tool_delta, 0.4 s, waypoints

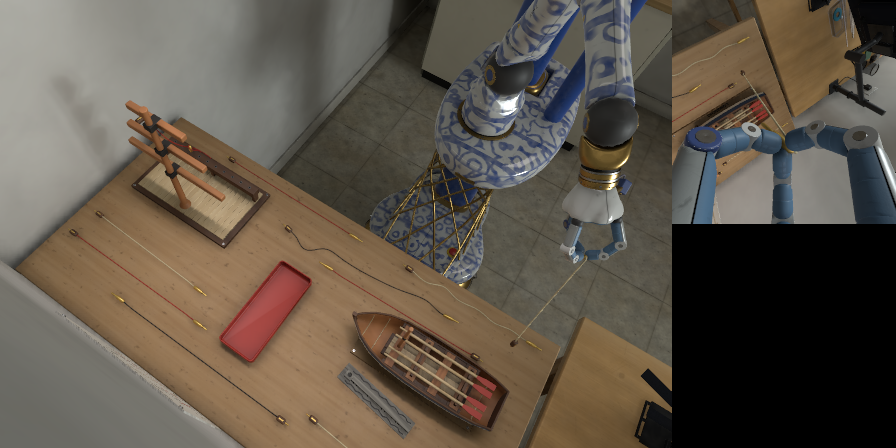R 487 760 346, 12 83 -55, 4 -56 -83, 6, tips 0 -11 130, 11 4 131, -10 4 132. Base. Camera 1152, 5 88 47, 100 -6 0

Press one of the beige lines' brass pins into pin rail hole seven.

R500500500500500500494t500500500i495498497m506499497 B500490500
